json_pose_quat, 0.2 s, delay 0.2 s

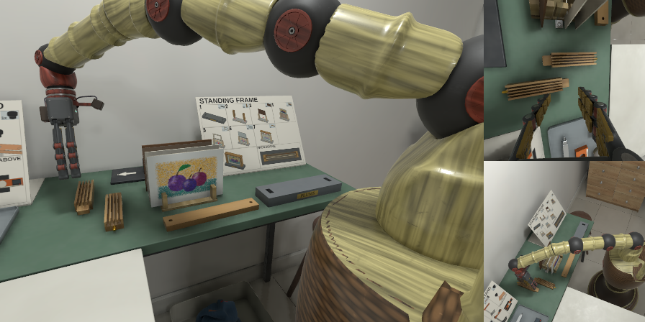R 766 275 892, -29 10 -95, -89 35 31, 62. Base. Camera 16 414 1163, 66 -67 -35, -71 -71 3
{"arm": {"position": [0.766, 0.275, 0.892], "rotation": [0.090, 0.558, -0.816, -0.125], "gripper": 0.062}, "base": [0.000, 0.000, 0.000]}

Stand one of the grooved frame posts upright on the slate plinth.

{"arm": {"position": [0.777, 0.268, 0.890], "rotation": [0.063, 0.683, -0.716, -0.129]}}
